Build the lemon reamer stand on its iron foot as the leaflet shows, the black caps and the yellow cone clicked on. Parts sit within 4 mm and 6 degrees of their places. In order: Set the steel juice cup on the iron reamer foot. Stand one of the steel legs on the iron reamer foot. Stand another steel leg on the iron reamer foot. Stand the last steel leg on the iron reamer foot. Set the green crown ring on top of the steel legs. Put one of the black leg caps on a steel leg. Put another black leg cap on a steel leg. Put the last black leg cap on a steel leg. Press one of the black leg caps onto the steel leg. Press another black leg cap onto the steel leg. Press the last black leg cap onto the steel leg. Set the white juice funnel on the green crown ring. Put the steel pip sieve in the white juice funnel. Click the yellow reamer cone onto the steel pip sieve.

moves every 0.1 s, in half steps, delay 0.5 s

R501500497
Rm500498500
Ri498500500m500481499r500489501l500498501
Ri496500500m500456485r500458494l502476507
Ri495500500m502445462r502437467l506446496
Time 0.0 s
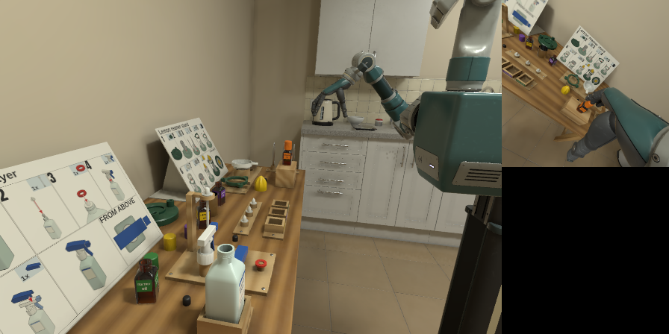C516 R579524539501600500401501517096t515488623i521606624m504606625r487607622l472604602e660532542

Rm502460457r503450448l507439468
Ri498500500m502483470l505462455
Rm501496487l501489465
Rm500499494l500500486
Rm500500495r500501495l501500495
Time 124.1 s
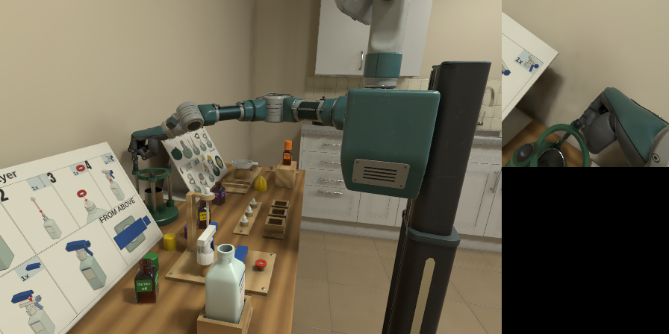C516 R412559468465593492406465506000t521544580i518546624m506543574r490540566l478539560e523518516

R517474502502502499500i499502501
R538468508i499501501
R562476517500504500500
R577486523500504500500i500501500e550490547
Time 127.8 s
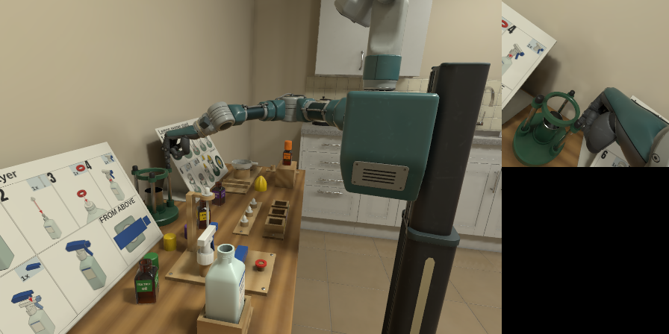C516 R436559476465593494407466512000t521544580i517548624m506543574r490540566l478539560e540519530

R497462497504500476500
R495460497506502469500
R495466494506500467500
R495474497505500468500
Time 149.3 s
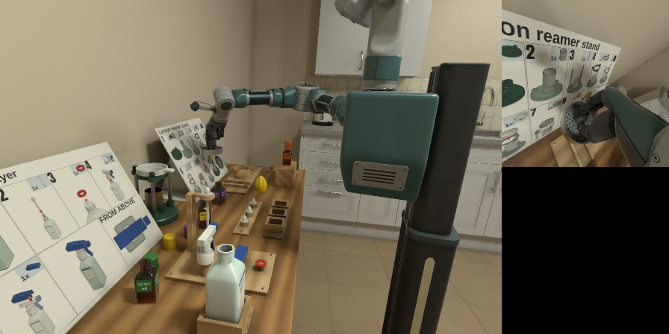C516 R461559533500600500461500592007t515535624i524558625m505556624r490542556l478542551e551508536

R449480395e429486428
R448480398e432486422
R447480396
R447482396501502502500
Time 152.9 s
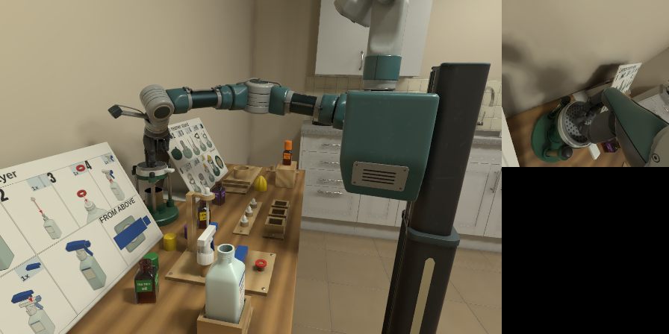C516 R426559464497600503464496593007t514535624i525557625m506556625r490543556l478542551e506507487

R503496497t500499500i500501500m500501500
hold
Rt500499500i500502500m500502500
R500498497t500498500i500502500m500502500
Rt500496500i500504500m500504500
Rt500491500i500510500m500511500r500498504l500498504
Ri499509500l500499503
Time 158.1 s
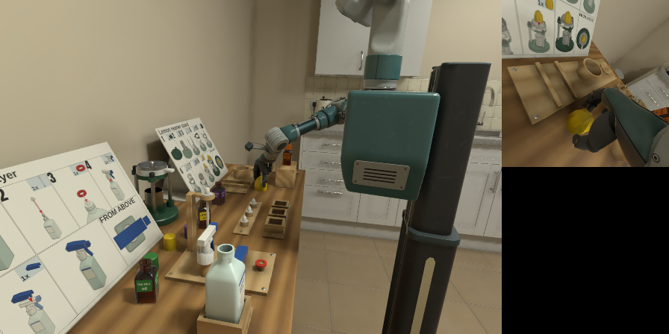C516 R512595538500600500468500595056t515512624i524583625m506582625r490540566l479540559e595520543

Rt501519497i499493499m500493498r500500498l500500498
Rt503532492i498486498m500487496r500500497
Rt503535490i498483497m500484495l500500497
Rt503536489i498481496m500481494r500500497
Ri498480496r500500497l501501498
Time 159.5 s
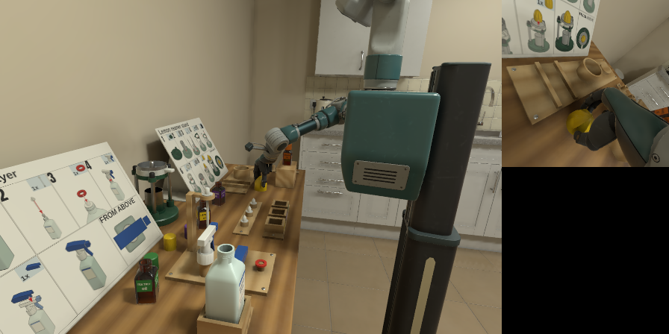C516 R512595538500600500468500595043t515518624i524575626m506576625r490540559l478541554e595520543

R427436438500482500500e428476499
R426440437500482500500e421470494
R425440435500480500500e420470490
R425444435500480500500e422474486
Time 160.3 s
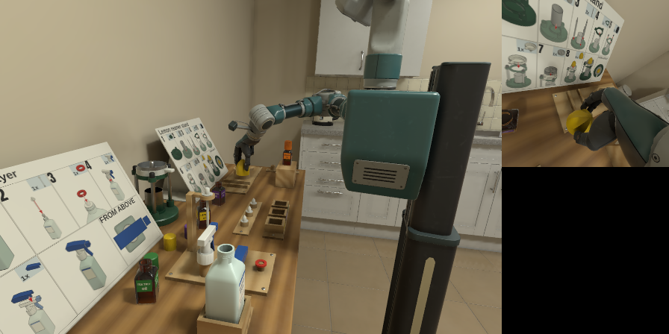C516 R492573521500600500450500587043t515518624i524575626m506576625r490542556l478542551e577513543

R422454432501480502500e427474464
R422456432498480501500
R421456430498482501500
R421458430500482500500
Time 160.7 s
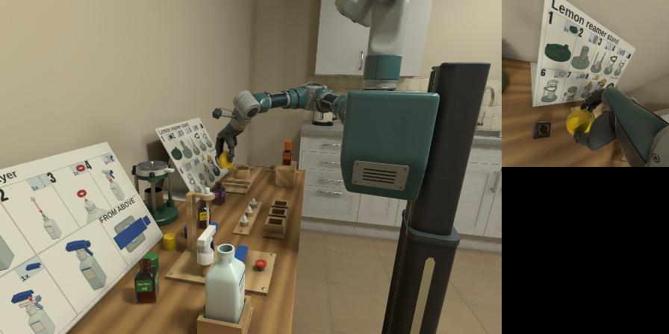C516 R477562508501600499439501579043t515518624i524575626m506576625r490542556l478542551e561508539

R419462429501482502500
R417464428500480503500e435482442
R417468428500480503500
R417470428501482502500
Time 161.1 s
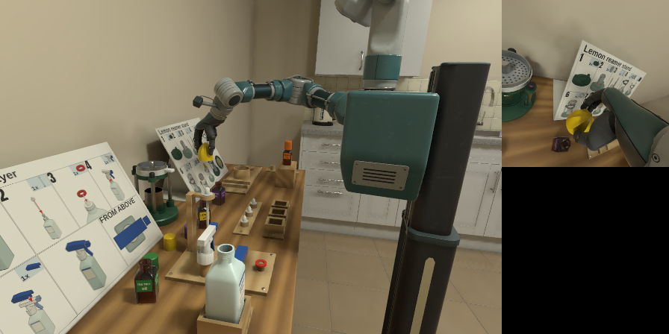C516 R460552494501600499428501570043t516518624i524576626m506576625r489543556l478542551e545502532

R421480430501482502500
R430496438501484502500
R447512453500486503500
R471522474t502535488i498481495
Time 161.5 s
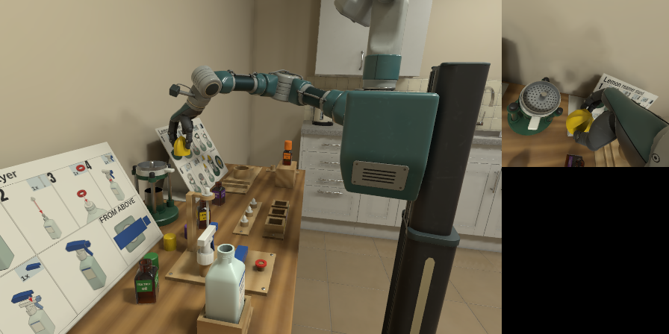C516 R443545480501600499420501559043t516518624i524576626m506576625r489543556l478542551e530499520

R492522491
R502514499500500500500
hold
R502500496
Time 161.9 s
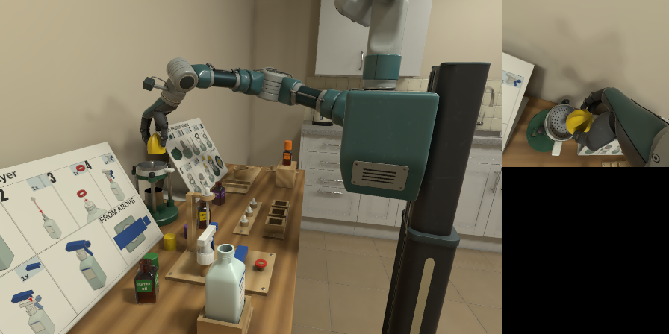C516 R428542467501600500413501549043t516518624i524576626m506576625r489543556l478542551e518498506

hold
hold
hold
R503502497
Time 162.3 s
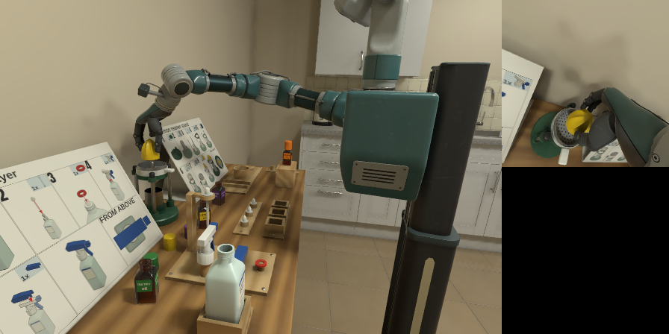C516 R425546465501600499412501547043t515518624i525575625m507576625r489543556l478542551e515501503

R503506497501504502500
R505510496501506502500t504536489e500496497
R505510496e497500497
R505508496500502500500e500502500
R503512497
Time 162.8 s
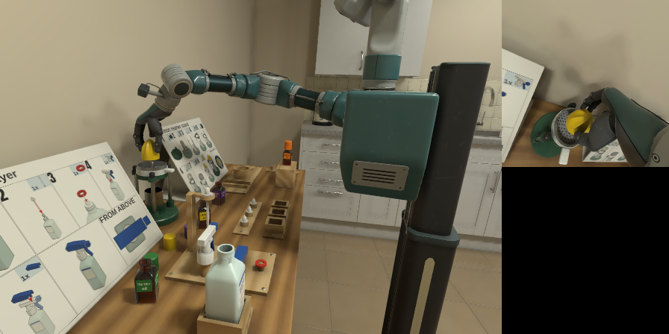C516 R425546464501600499412501547043t515518624i525575625m507576625r489543556l478542551e515501503

R500512497
R500512497
R502510496
R503512497
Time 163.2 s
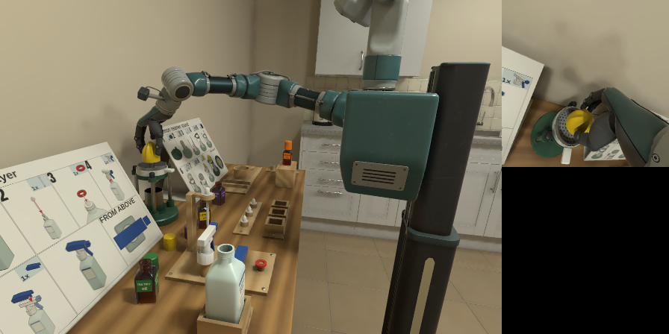C516 R426548464500600500413500550043t515518624i525575625m507576625r489543556l478542551e515501503

R502512499
R502512499
R500510497
R502510496
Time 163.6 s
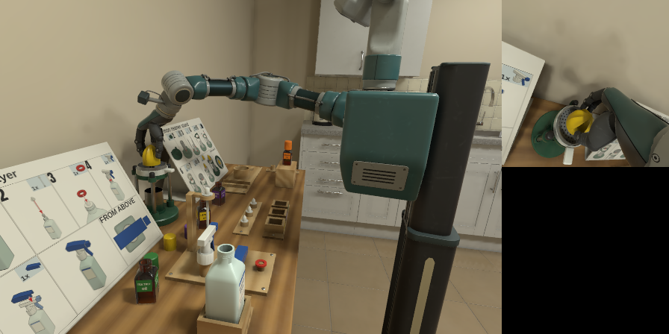C516 R426551464500600500413500550043t515518624i525575625m507576625r489543556l478542551e515502503

R502510496
R503510497
R502512499
R503514497t505536489
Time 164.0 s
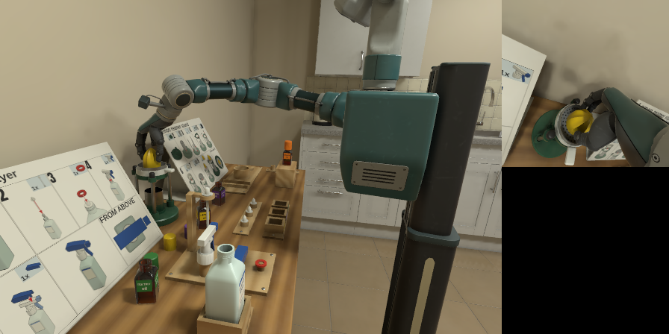C516 R426553465500600500413500550043t515518624i525575625m507576625r489543556l478542551e515503504

R500518497
R500524497
R500528497
R503532497
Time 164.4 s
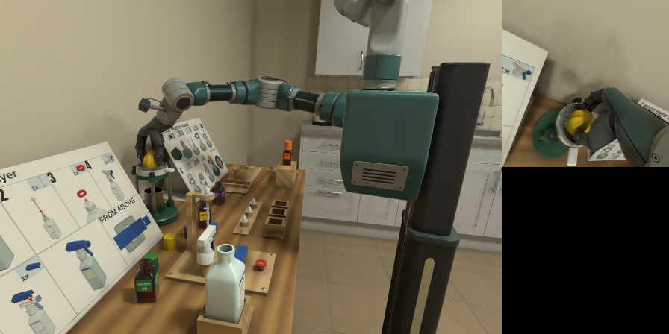C516 R426555464500600500413500550043t515518624i525575625m507576625r489543556l478542551e515504504

R499500498500500500500t503536489
R500500497
hold
hold
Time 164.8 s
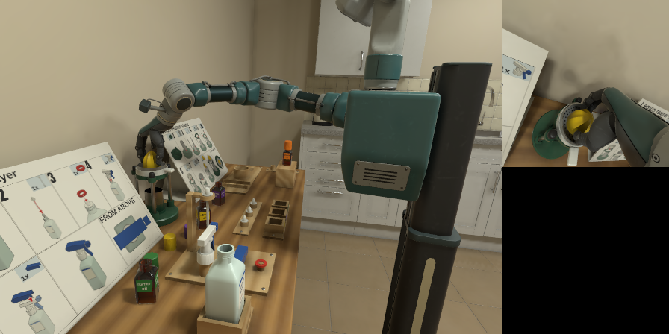C516 R426555464499600499413500550043t516518624i525575625m507576625r489543556l478542551e515505504

hold
hold
R503502497502500499500t503534490i497483496m499483495
R503500497t501517497i499492499m500492498
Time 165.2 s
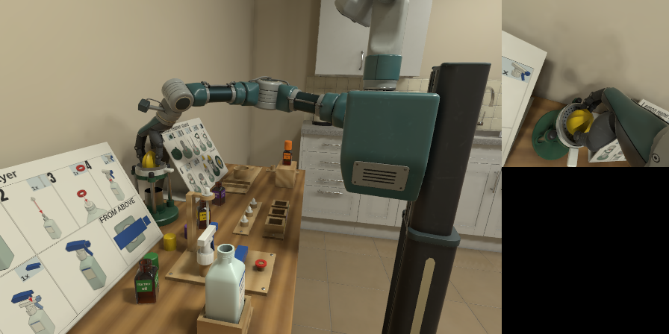C516 R425555464499600499413500550043t515518624i525575625m507576625r489543556l478542551e515505504

R503496497t501500500i501500500m501500500
Rt500499500i501501500m500501500
Rt500499500i500502500m500501500
R503496497t500499500i499502500m500502500
R502490496t500498500i500503500m500503500
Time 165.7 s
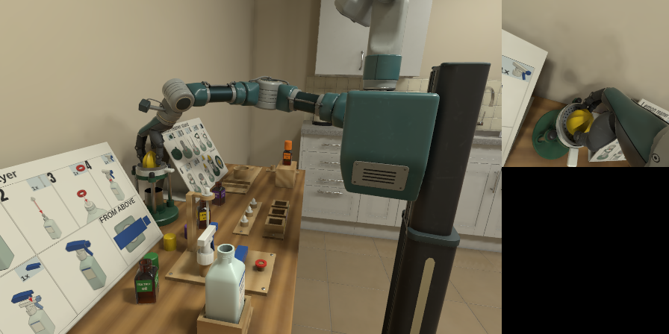C516 R426555464500600499413500550043t515518624i524575625m506576625r489543556l478542551e515505504

R500470497t500493500i500507500m500507500r500499502l500500502
R502446499t500495500i499505500m500505500r500498506l501498505
R510420502m500502500r500499505l500499503
R520408509i499500500l501498505e516454507
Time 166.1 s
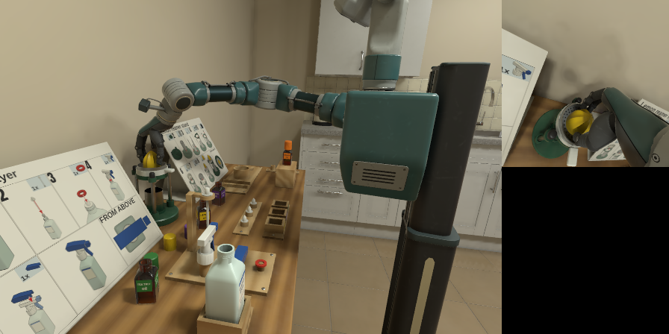C516 R426555464500600500413500550047t515515624i525577625m506578625r489543556l478542551e515505504

R548424528r501498504e536460535
R573450546t500501500e556476563
R590478558r500499503l500500502e570490577
R595488560
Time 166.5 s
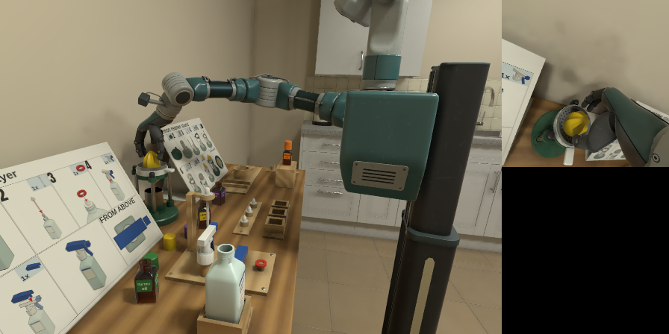C516 R426550464500600500413500550058t515510624i525583625m507584625r490542558l478541553e515503504

R596494559499500498500r500501501
R594494556r500501501
R583494549
R569496542
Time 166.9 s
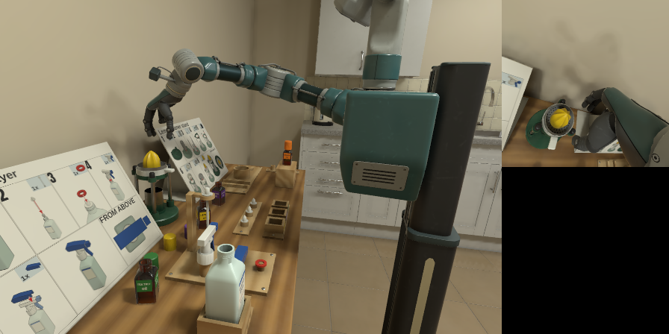C516 R435535470500600500413500550059t515510624i524583625m507583625r490539564l479539558e522495511

R548498528
R529498517
R512498506
hold
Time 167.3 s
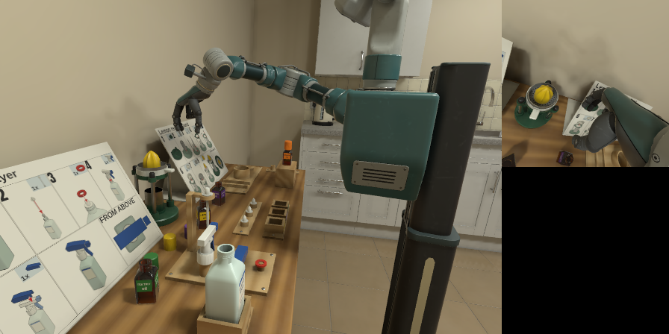C516 R453533483499600499413500550058t515510624i524583625m507583625r490540565l478539559e539495526

hold
hold
hold
hold
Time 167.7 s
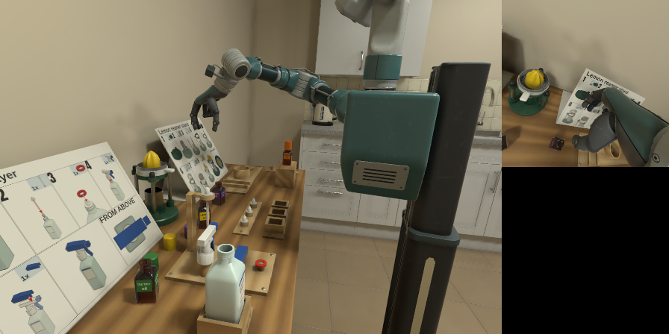C516 R464532490499600499413500550058t515510624i524583625m507583625r490540566l478539559e549497532

hold
hold
hold
hold
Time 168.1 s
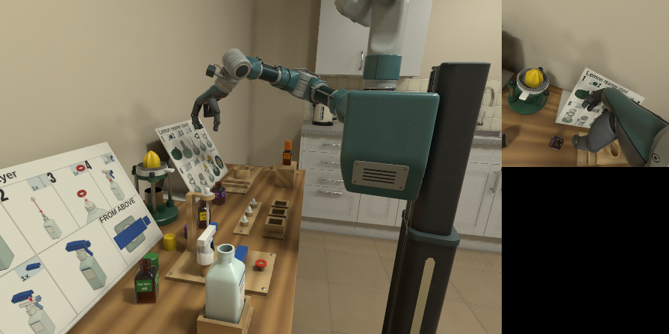C516 R464532490500600499413500550058t515510624i524583625m507583625r490540566l478539559e549497533

hold
hold
hold
hold
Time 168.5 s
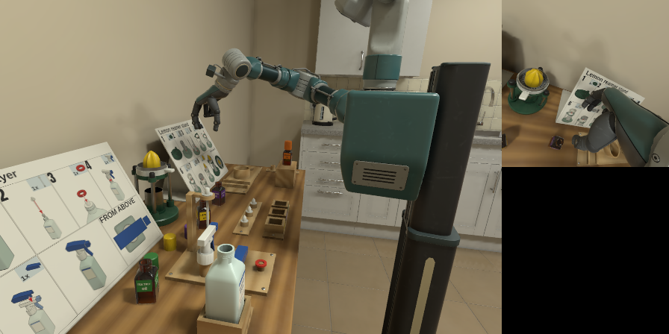C516 R464532490500600499413500550058t515510624i524583625m507583625r490540566l478539559e549497533

done
